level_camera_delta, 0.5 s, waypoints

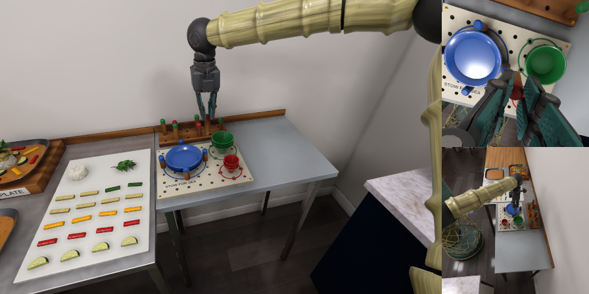R -47 348 616, 0 100 1, 97 0 24, 15. Base. Head -4 39. Camera 549, 0 63 78, 100 0 0

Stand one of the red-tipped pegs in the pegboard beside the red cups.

R570479410499500500485 B500500500
